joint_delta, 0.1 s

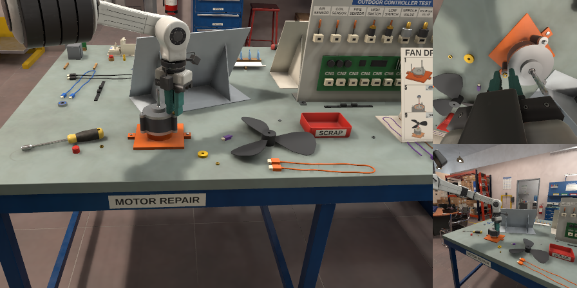R joints -39 83 107 92 -83 -73 147, 797 -69 988, 0 -1 -100, 37 93 -1, 19. Torso joints 565. Base. Camera -205 -300 1479, 86 9 -51, 12 -99 4

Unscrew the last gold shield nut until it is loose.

R499500500501500500500481 B500500500
